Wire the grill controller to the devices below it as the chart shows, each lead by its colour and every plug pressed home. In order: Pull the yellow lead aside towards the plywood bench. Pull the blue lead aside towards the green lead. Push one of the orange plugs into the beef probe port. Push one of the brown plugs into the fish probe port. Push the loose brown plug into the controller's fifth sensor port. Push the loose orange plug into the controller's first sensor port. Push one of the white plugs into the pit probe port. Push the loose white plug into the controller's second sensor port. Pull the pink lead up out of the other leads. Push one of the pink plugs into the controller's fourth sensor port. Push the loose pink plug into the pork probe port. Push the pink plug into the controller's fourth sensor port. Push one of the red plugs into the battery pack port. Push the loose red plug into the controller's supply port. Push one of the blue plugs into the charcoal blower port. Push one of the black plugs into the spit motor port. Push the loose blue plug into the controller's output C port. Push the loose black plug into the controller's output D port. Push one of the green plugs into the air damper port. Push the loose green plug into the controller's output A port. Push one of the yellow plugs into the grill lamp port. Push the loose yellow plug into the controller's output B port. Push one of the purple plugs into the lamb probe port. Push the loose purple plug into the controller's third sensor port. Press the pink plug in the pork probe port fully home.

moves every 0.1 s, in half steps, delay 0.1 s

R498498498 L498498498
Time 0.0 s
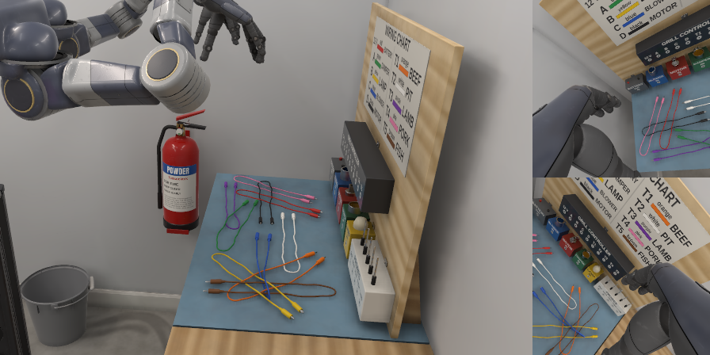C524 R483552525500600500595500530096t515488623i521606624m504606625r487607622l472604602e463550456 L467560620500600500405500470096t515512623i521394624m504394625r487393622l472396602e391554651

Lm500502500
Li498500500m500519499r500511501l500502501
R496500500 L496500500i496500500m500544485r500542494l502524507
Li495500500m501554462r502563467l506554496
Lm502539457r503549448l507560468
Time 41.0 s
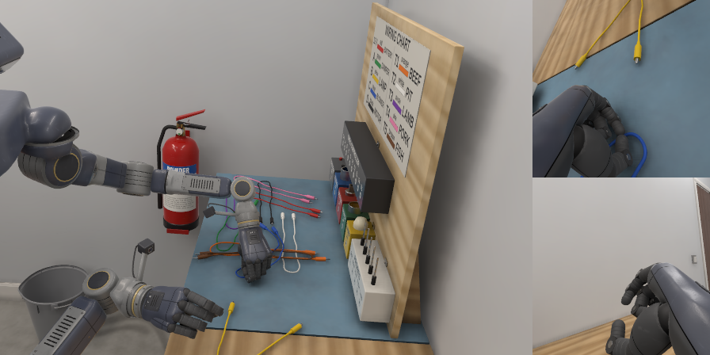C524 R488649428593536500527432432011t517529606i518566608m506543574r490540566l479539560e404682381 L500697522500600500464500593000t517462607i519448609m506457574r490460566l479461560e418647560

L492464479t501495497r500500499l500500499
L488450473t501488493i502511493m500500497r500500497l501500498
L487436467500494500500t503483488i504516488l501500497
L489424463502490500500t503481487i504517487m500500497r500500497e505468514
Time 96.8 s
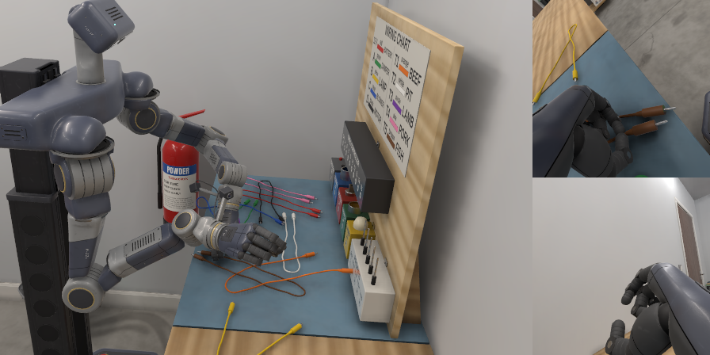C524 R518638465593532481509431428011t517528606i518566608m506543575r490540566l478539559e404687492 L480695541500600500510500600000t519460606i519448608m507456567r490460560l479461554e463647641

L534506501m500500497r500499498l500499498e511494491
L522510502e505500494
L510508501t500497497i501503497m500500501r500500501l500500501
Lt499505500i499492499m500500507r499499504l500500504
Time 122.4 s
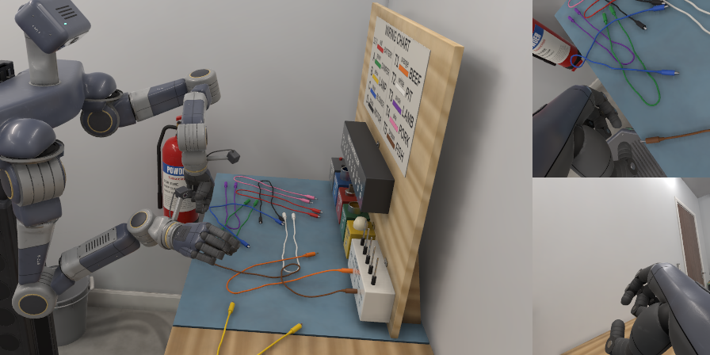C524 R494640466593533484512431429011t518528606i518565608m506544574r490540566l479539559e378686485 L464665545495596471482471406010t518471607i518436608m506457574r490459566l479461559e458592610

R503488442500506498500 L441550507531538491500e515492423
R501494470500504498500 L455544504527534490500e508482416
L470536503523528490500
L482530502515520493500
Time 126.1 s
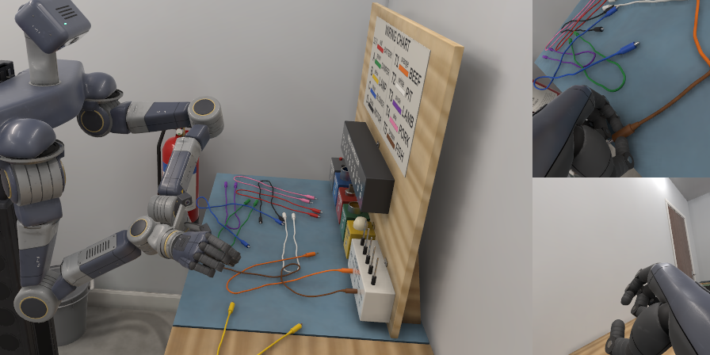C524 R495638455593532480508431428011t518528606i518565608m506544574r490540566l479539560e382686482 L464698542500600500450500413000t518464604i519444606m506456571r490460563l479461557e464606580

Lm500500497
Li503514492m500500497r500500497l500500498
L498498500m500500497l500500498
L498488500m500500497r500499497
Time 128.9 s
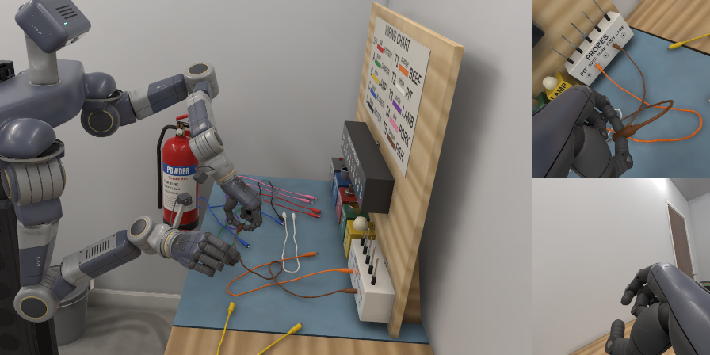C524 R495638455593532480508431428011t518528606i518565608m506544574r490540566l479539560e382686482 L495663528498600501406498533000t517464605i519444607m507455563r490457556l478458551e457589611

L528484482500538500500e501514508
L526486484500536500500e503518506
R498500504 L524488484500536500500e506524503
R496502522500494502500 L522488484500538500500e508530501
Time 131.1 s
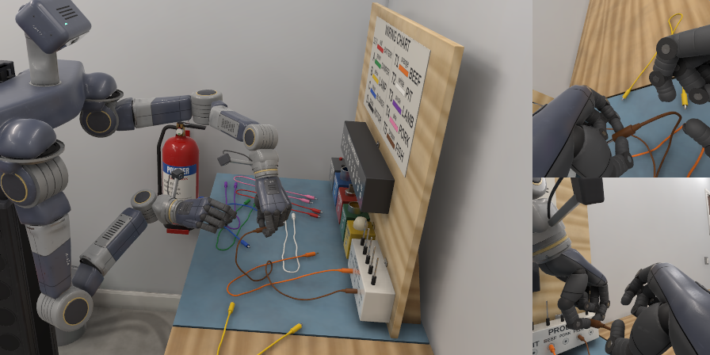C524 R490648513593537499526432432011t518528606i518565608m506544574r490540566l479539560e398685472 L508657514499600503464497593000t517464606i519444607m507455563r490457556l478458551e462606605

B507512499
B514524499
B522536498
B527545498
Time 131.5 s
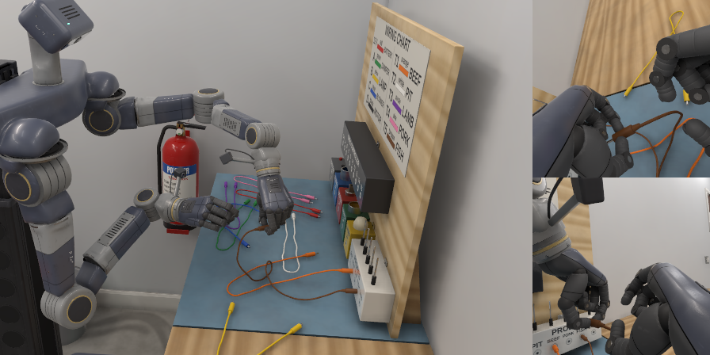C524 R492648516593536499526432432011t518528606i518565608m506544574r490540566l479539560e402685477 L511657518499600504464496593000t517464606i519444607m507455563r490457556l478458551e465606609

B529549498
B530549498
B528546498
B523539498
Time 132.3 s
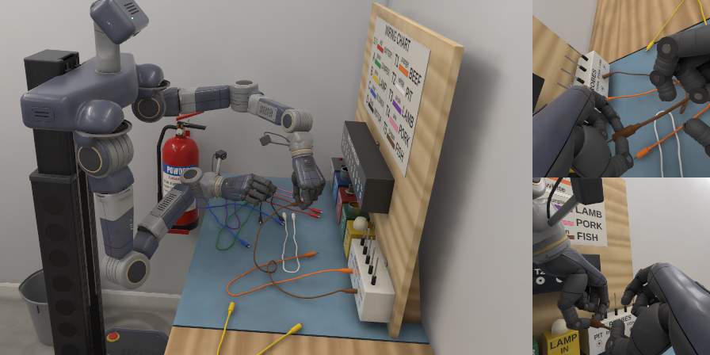C524 R515648551593537498526431432011t518528606i518565608m506544574r490540566l479539560e422685511 L533657552498600503465497594000t517464606i519444607m507455563r490457556l478458551e488605642

hold
hold
L503502506500500500500
hold
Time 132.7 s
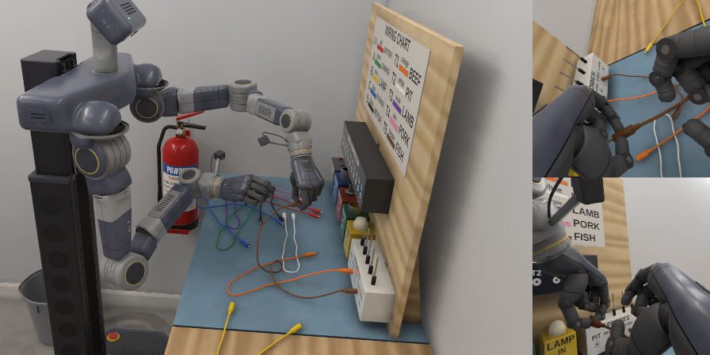C524 R514648549593537498525432432011t518528606i518565608m506544574r490540566l479539559e422685510 L532657550499600503465496594000t517464606i519444607m507455563r490457556l478458551e488606642

hold
hold
R496498498
hold
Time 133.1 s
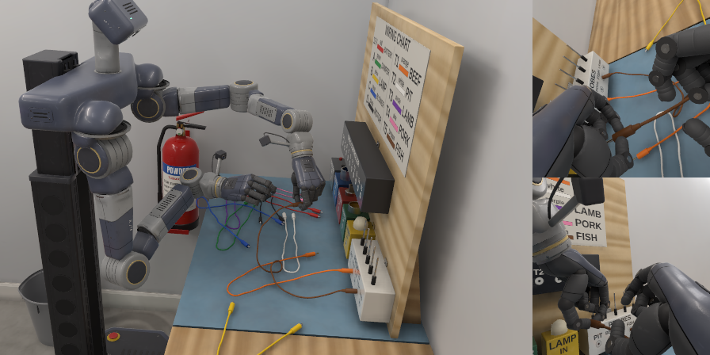C524 R514648550593537498525432432011t518528606i518565608m506544574r490540566l479539559e422685510 L533657551499600503465496594000t517464606i519444607m507455563r490457556l478458551e488606642

R502502500500500498500
R508508499503498494500
R514514497507498491500
R520516498509496487500
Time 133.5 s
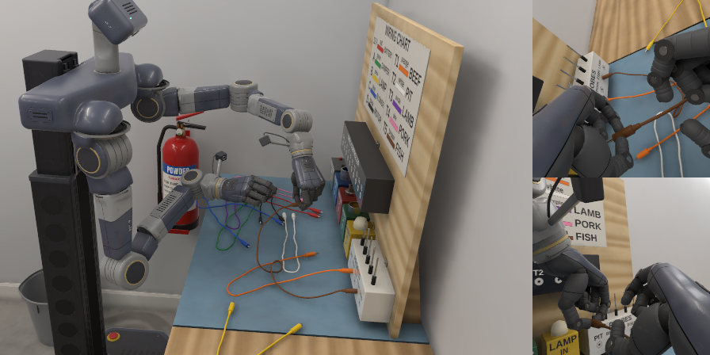C524 R515649549594535499525432431011t518528606i518565608m506544574r490540566l479539560e421685510 L533657551499600503465496594000t517464606i519444607m507455563r490457556l478458551e488606642

R526520496512494483500
R530520497514494479500
R530518497512494481500
R528514497507496489500 Lt502487494
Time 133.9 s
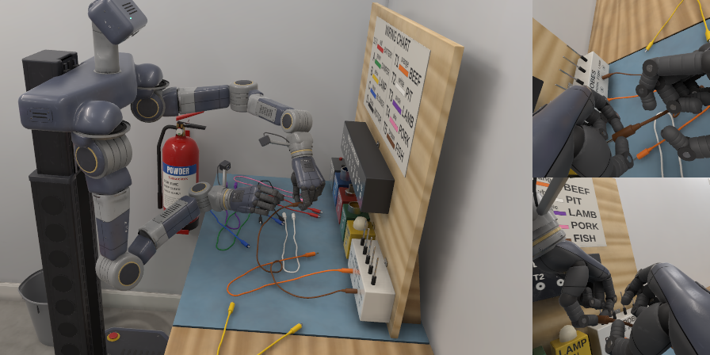C524 R521653549597523505519435426011t518528606i518565608m506544574r490540566l479539559e419686510 L533657551499600503465496594000t517464606i519444607m507455563r490457556l478458551e488606642

R524512496502500496500
R518508496
R512506497
hold
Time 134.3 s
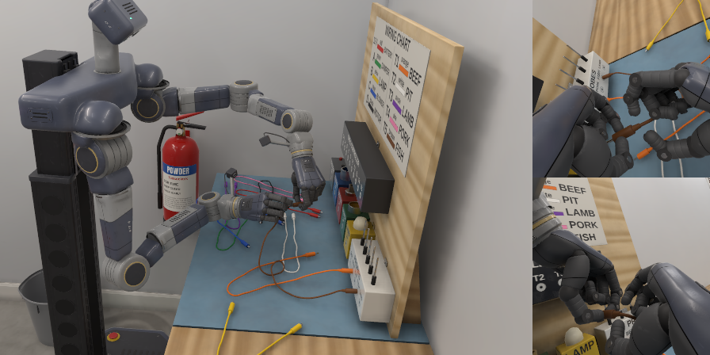C524 R527655548598518506516436425011t518528606i518565608m506544574r490540566l479539559e423685508 L533657551499600503465496594000t517464606i519444607m507455563r490457556l478458551e488606642

hold
Rt500502500i500497500
Rt500505500i500495500
hold
Ri501495500
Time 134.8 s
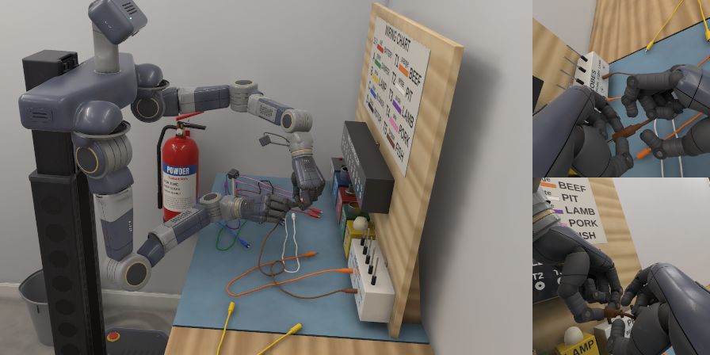C524 R528656548598518506517436425008t518530606i518563608m506543574r490540566l479539559e424685508 L533657551499600503465496594000t517464606i519444607m507455563r490457556l478458551e488606642

Rt500502500i501495500
Ri501495500
Rt500502500i500495500
Rt500503500i500495500
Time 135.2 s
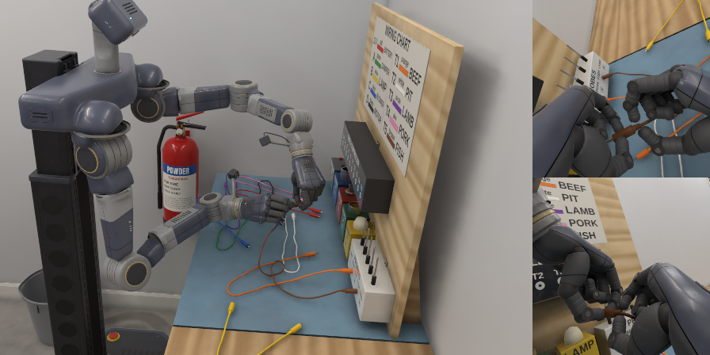C524 R528656548598518506517436425001t518534607i519557608m506543574r490540566l479539559e424685508 L533657551499600503465496594000t517464606i519444607m507455563r490457556l478458551e488606642

Rt500503500i501495499
Rt500500499i500498499
Rt501508495i502491494m500500498r500500498l500500499
Rt502515491i503485490m500500497r500500497l501500497
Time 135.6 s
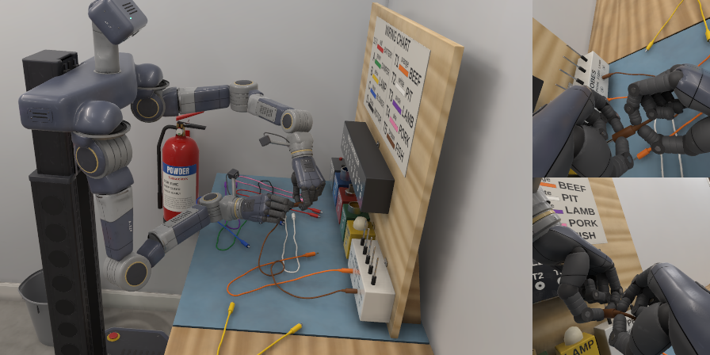C524 R528656548598518506517436425000t518535606i519553608m506543574r490540566l479539559e424685508 L533657551499600503465496594000t517465606i519444607m507455563r490457556l478458551e488606642

Rt502518489i503483487m500500497r500500497 Lt502488495i503513491
R498500502t502518489m500500497r500500497l501501497 Lt501495498i501506497
Ri504483487m500500497r500500497 Lt500501500i500499500
Rm500500497r500500497l500500498 Lt500502500i500498500
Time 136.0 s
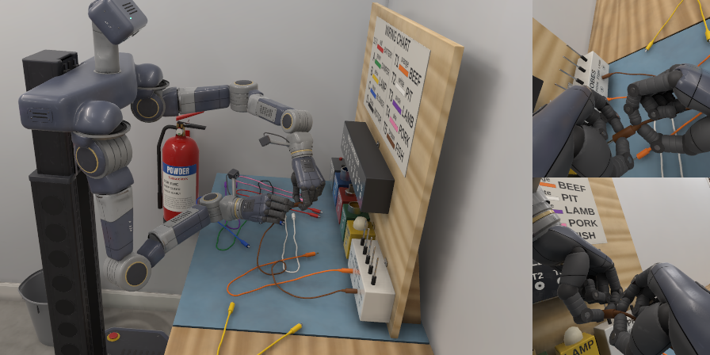C524 R528656548598518506517436425000t517536606i519553608m506544570r490540562l479540556e424685508 L533657551499600503465496594001t517466607i519444607m507455563r490457556l478458551e488606642

Ri504482487m500500497r500500497l500500498 Lt500502500i500497500
Rt503518489m500500497l500500498 Lt500503500i500496500
Rm500500497r500501497l500501498 Lt500505499i499494500m500501504r500500503l500501503
Lt500505499i499495500m500502507r500501504
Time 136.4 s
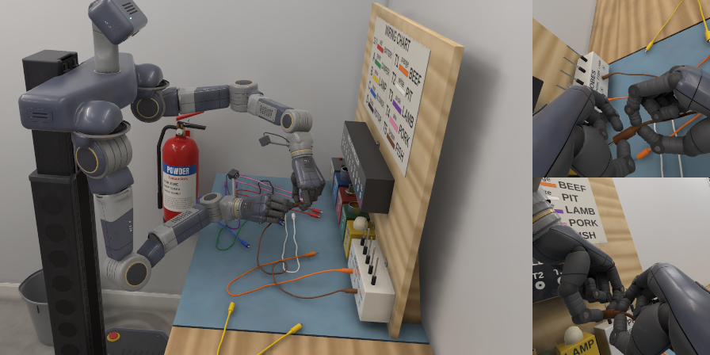C524 R528656548598518506517436425000t517536606i519552609m507544567r490540559l479540553e424685508 L533657551499600503465496594006t517469607i519440608m507455563r490457556l478458551e488606642

Rt502519488m500500497l500501498 Lt500501500m500502507r500502507l501502506
Rr500501499 Lm500500506
Lm500499504r500499503l500500503
L497484506m500499503r500500502l500500502
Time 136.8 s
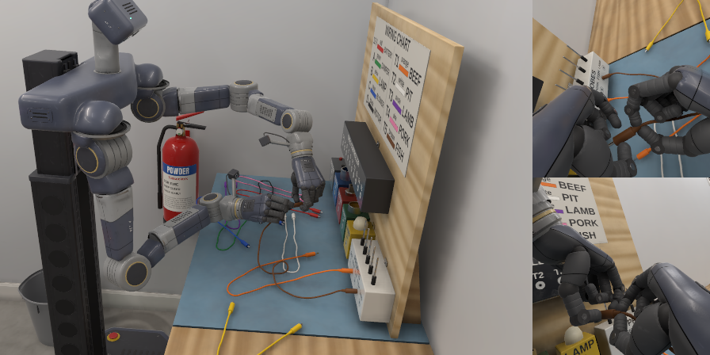C524 R528656548598518506517436425000t517536606i519552609m507544564r490541557l478541551e424685508 L533657551499600503465496594010t517471606i518436608m507457572r490459563l479461557e488606642

Rm500501499r499501499l500501500 L499466514r500500502l500500502
R499490494500502500500 L499456534
R501480484500504500500e515496491 L499456554r500501501
R507464472498510502500 L499462574e481484552
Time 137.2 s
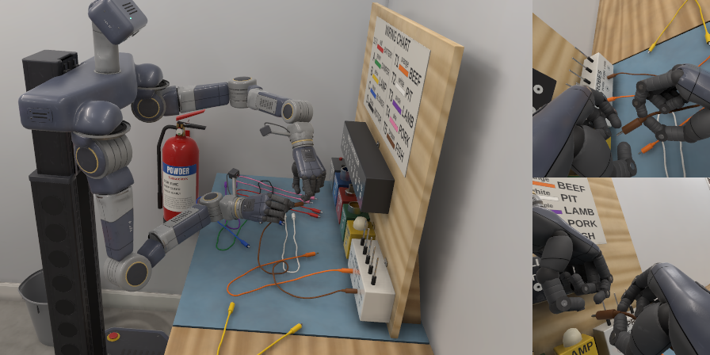C524 R528655547598518505516436424000t517536606i519553609m507545563r490542556l478542551e424685508 L533650556499600503465496594010t517471606i518436608m507457574r490459565l478461559e487603644

R514452461498516504500 L500468586e476490560
R524442454498522504500 L499474592e472496562
R539436451495528506500 L499478594e470502560
R552444459493532505500 L501482595e471504554
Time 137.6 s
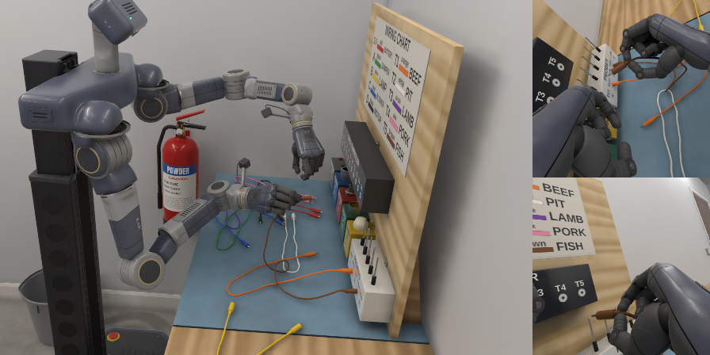C524 R534642536597521489505435424000t517537606i519553609m507545563r490542556l478542551e438680506 L533643578499600503465497594010t517471606i518436608m507457574r490460566l478460559e480601661

R561460470493534505500 L501486595e467506553
R564476484495532506500 L501490595e467504547
R561484494498526504500 L499490594e468508543
R551492497500516502500 L500492590e470510537
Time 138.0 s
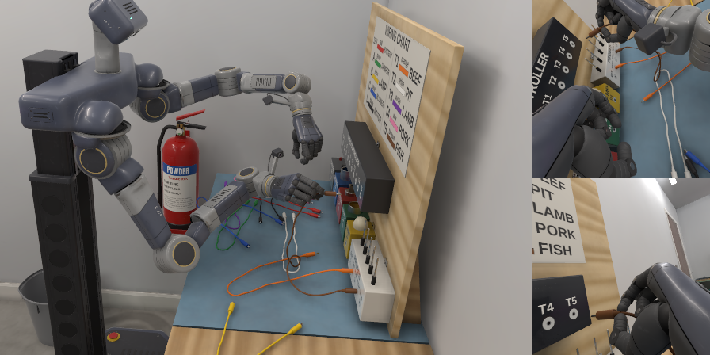C524 R548636531591524466490432427000t517537606i519553609m507545563r490542556l478542551e458669511 L534640599499600503465497594010t517471606i518436608m507457574r490460566l478460559e472602673

R538496498 L498494582e473508532
R520500496 L498496566e480506522
R506500497 L499496550e482504516
L500496526
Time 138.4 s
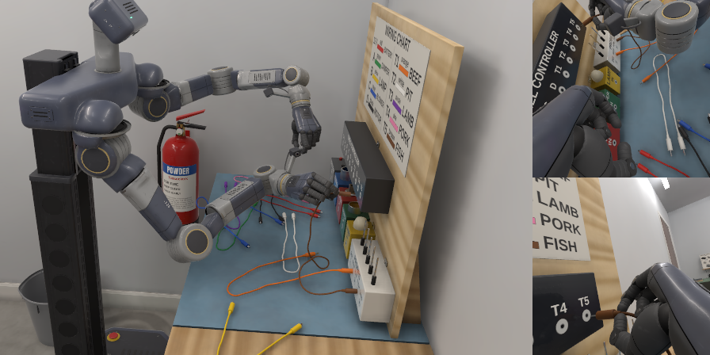C524 R554636531590524463489432427000t517537606i519553609m507545563r490542556l478542551e462666513 L535640613499600503465497594010t517471606i518436608m507457574r490460566l478460559e467603679

L497498508
L498498498
L498498498
hold
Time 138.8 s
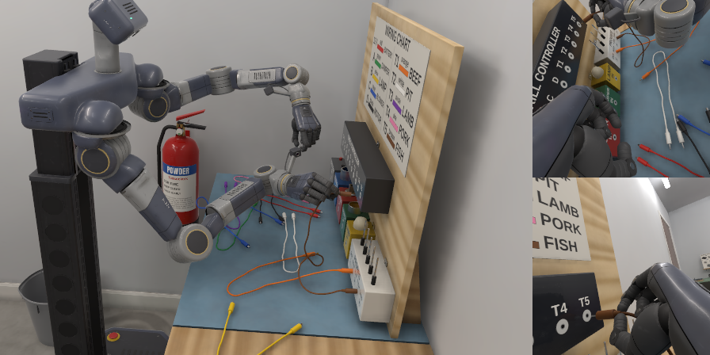C524 R554636531590524464489432427000t517537606i519553609m507545563r490542556l478542551e462666513 L535640616499600503465497594010t517471606i518436608m507457574r490460566l478460559e466604680

hold
hold
R496498498
hold
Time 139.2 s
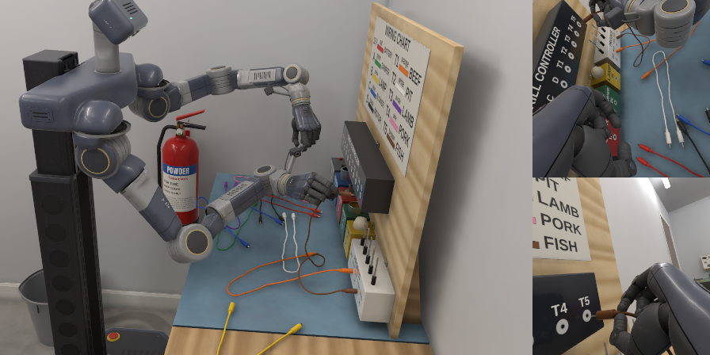C524 R554636531590524464489432427000t517537606i519553609m507545563r490542556l478542551e462666513 L535639616499600503465496594010t517471606i518436608m507457574r490460566l478460559e466603680

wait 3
R502498498
R506498499
R508496499
R508498497
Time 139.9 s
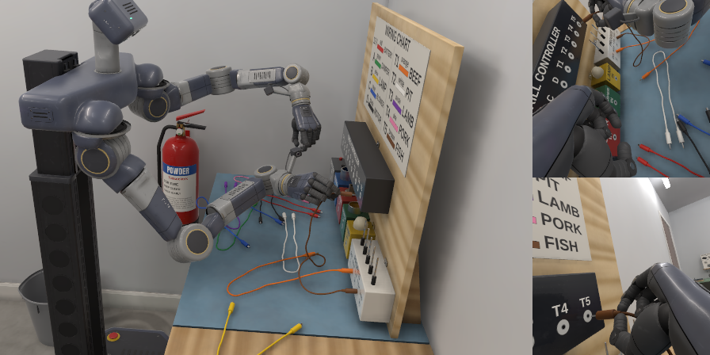C524 R555636530590524464489432427000t517537606i519553609m507545563r490542556l478542551e462666513 L535639616499600503465496594010t517471606i518436608m507457574r490460566l478460559e466603680

R507500495
R502500496
R500498496
R502500496
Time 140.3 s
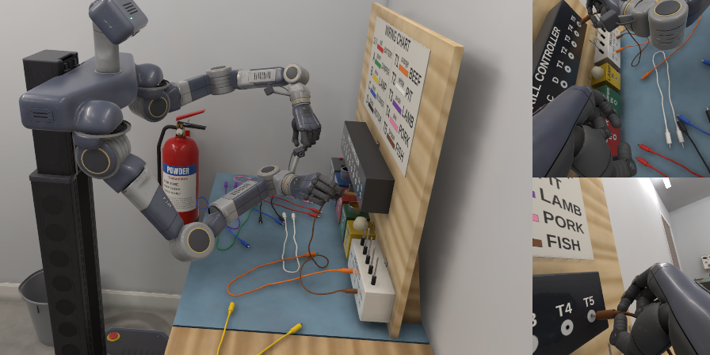C524 R557636530590524464489432427000t517537606i519553609m507545563r490542556l478542551e463665513 L535640616499600503465496594010t517471606i518436608m507457574r490460566l478460559e466603680

R502500496
R504500498
R506500497
R508500497
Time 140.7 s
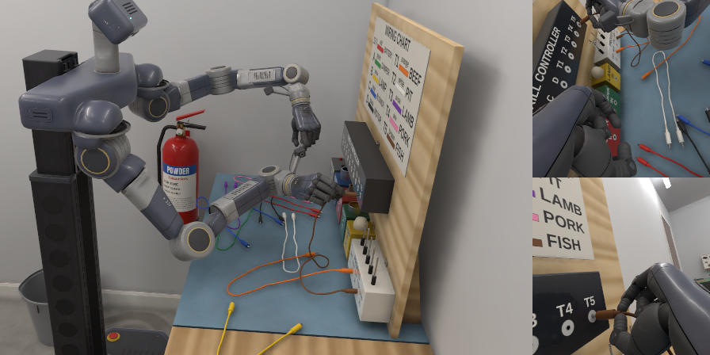C524 R557636530590524464489432427000t517537606i519553609m507545563r490542556l478542551e463665513 L535639616499600503465496594010t517471606i518436608m507457574r490460566l478460559e466603680

R508500497
hold
hold
R502500498
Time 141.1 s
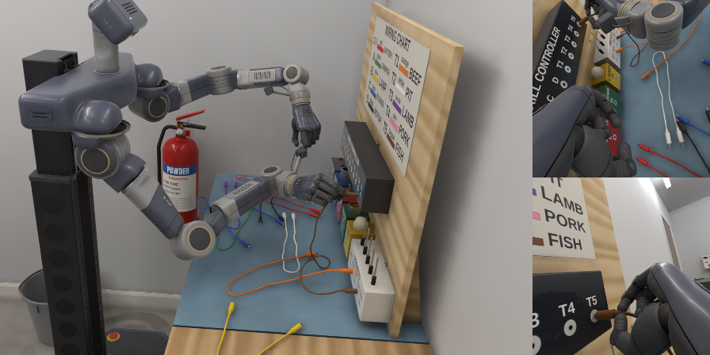C524 R558636530590524464489432427000t517537606i519553609m507545563r490542556l478542551e464664513 L535639616499600503465496594010t517471606i518436608m507457574r490460566l478460559e466604680

hold
R508500499
R514500499
R518502498
R520502498
R524504498
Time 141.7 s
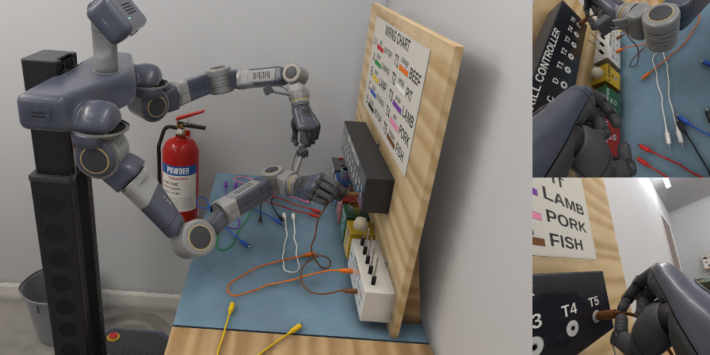C524 R560636530590524464489432427000t516537605i519553609m507545562r490542556l478542551e465663514 L534639616499600503465497594010t517471606i518436608m507457574r490460566l478460559e466604679

R522502498
R520502498
hold
hold
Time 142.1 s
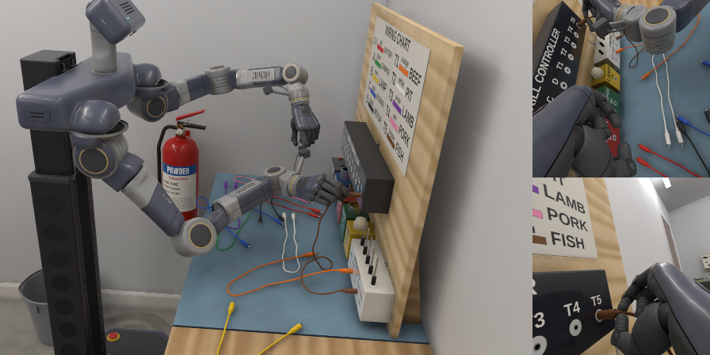C524 R561636530590524463488432427000t516537605i519554608m507545562r490542556l478542551e465663515 L534639615499600503465496594010t517471606i518436608m507457574r490460566l478460559e466604679

hold
R508500497t504518490r500501500
R498500496t503512494i503488492m500500502r500500502l500499501
R496500498t502502499i500501497m500498506r500499504l501499503
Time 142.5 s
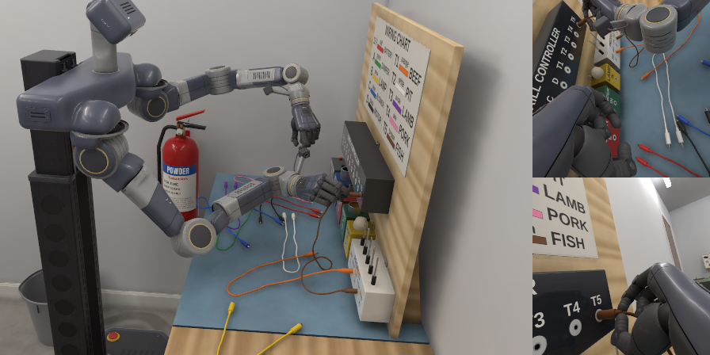C524 R560636530590524464489432427000t516537605i519553608m507545563r490543557l478542551e464664514 L535640616499600503465496594010t517471606i518436608m507457574r490460566l478460559e466604679

Rt502493501i499510499m500497508r500499506l501498507
Rt501492502i498511500m500499509r500499504l501498506
R494494499t501492502i499510501m499500507
R486488505t500497501i500503501m499501507r500500502l500500502
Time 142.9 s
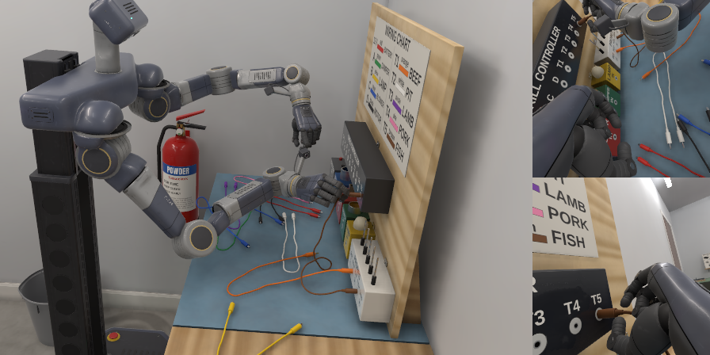C524 R560636530590524464489432427009t518530607i518564608m506543572r490541562l479539558e464664514 L535639616499600503465496594010t517471606i518436608m507457574r490460566l478460559e466603680

R473482512500498500500t500499500r500500502l500500502e498500496 L498500496
R450472517498490498500i500499500m500501503r500500502e486512483 L496510478
R430462522496482496500m500500499e468526473 L494520457
R412450522495476493500r500499501e458532472 L492530437
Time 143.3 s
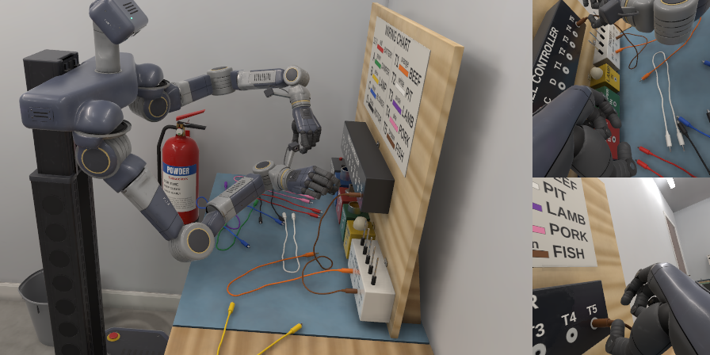C524 R550630534593523470493431428010t518529607i518565608m506543576r490541565l478539560e460667511 L535642611499600503465496594010t517471606i518436608m507457574r490460566l478460559e467604678

R399438523495472493500t500499500i500501500m500500498e456532472 L493538421
R396430520495474493500r500499501e466524481 L494546409498500500500
R400424519495478493500e481512490 L497550405
R408424518497482494500e496502498 L503554404
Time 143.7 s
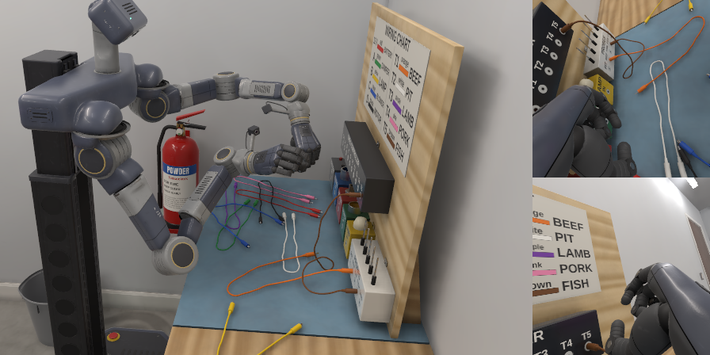C524 R531617539597518486503429430011t518528607i518566608m506543575r490540566l478539560e454672507 L534650595498600503465497594010t517471606i518436608m507457574r490460566l478460559e472607673

R416428514496486496500e510494505 L507556404498500498500
R431440512496490496500e519488510 L513558407
R449452509498492496500 L520560411498498498500
R474474504 L532560419
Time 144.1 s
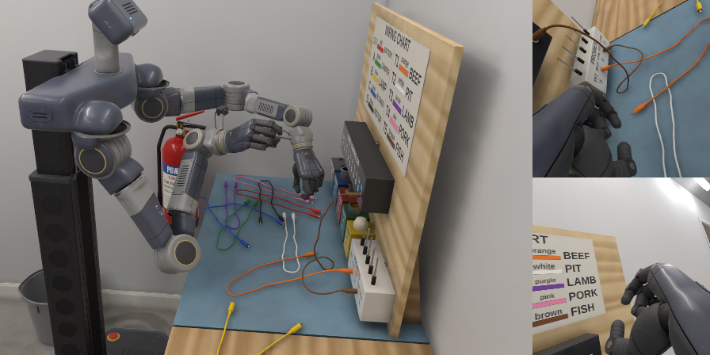C524 R515603543599515495508427432011t518528607i518566608m506543575r490540566l478539560e455671508 L536663574499600502466498594010t517471606i518436608m507457574r490460566l478460559e481611661

R490492501 L543560428496500498500e530534420
R498498500500500500500 L549556444
L552548463
L546534480
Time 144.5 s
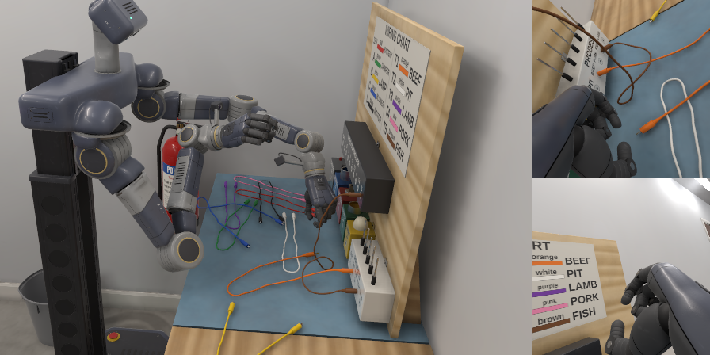C524 R513601543599515497509427432011t518528607i518566608m506543575r490540566l478539560e456670509 L546676560499600501465499594010t517471606i518436608m507457574r490460566l478460559e487619644

L537522493
L520510500
hold
L498498502
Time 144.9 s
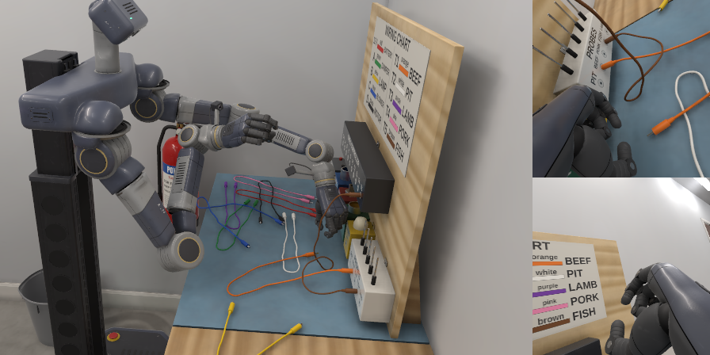C524 R513601543599515497509427432011t518528607i518566608m506543575r490540566l478539560e456670509 L553681558499600500465499594010t517471606i518436608m507457574r490460566l478460559e488623634

hold
hold
hold
L487506493500498500500
L475516486498496500500
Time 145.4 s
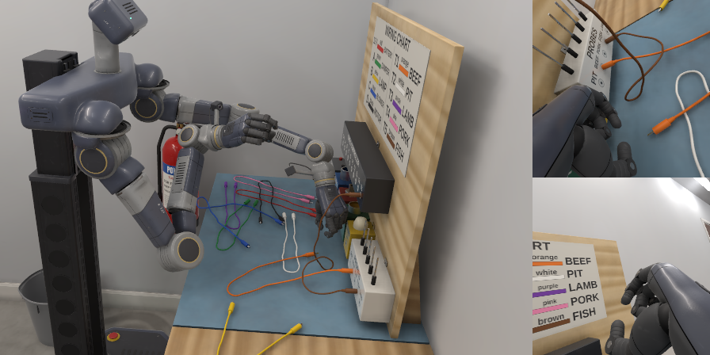C524 R513601543599515497509427432011t518528607i518566608m506543575r490540566l478539560e456670509 L553681558500600500465500594010t517471606i518436608m507457574r490460566l478460559e488623634

L470532481498494500500
L470542481500492500500
L477548488e496516500
L486548495
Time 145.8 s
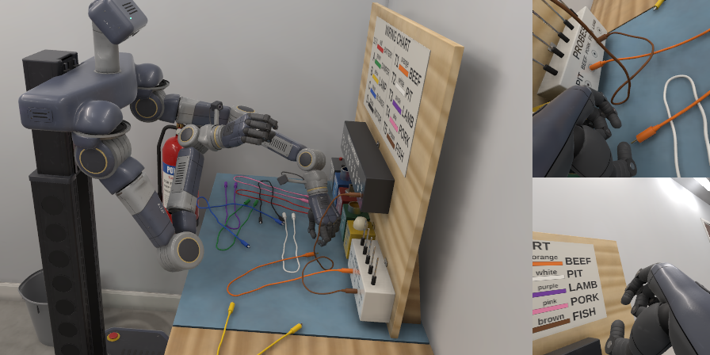C524 R513601543599515497509427432011t518528607i518566608m506543575r490540566l478539560e456670509 L547687554500600500461500592010t517471606i518436608m507457574r490460566l478460559e488626636

L492538497
L496526500
L498516500
L498512500
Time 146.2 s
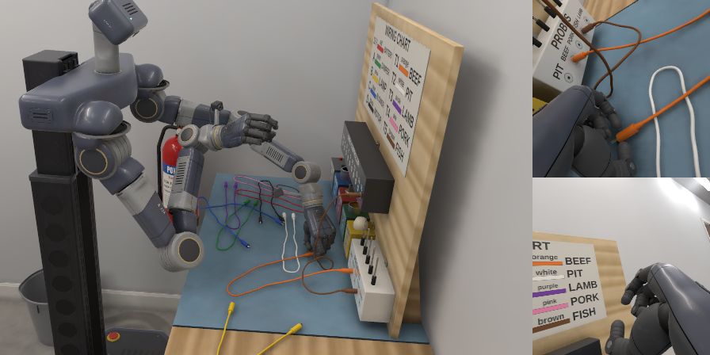C524 R513601543599515497509427432011t518528607i518566608m506543575r490540566l478539560e457670509 L545696553500600500461500592010t517471606i518436608m507457574r490460566l478460559e487630635

hold
L498500500
Lt500496500i500504501
Lt500495500
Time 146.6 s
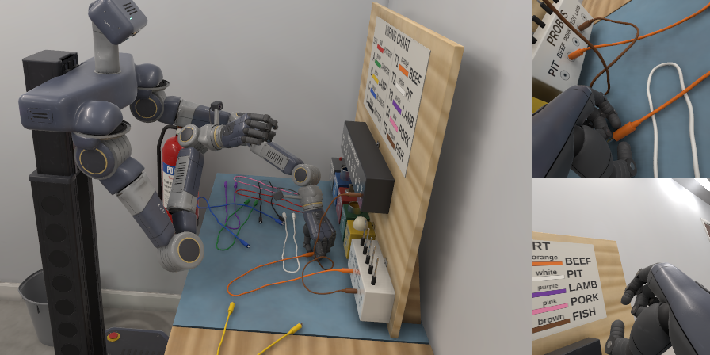C524 R513601543599515497509427432011t518528607i518566608m506543575r490540566l478539560e457670509 L546698553500600500461500592010t517471606i518436607m507457574r490460566l478460559e487631635

Li500505500
Lt500497500i501505500
Li501505500
Lt500502500i500501500
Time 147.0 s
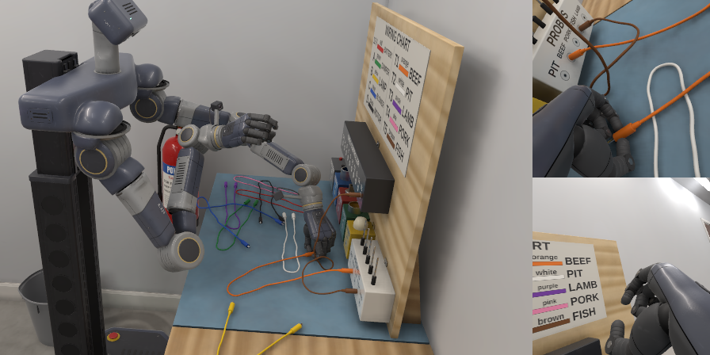C524 R513601543599515497509427432011t518528607i518566608m506543575r490540566l478539560e457670509 L546698553500600500461500592002t517466607i518441608m507457574r490460566l478460559e487631634

Lt501496497i501505497m500500499r500500499l501500499
Lt502489493i502510493m500500497r500500497l501500497
Lt502485491i503514491
Li502512493m500500497r500500497l500500497
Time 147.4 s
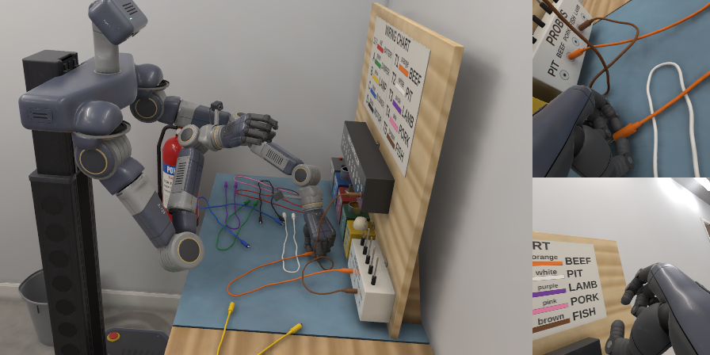C524 R513601543599515497509427432011t518528607i518566608m506543575r490540566l478539560e457670509 L546698553500600500461500592000t518465605i519443606m507457572r490460564l479460557e487631635

Lt502486493i503514493m500500497r500500497
Lt501486493m500500497l500500498
Li502515492m500500497r500500497l501499498
Lm500500497l501499498
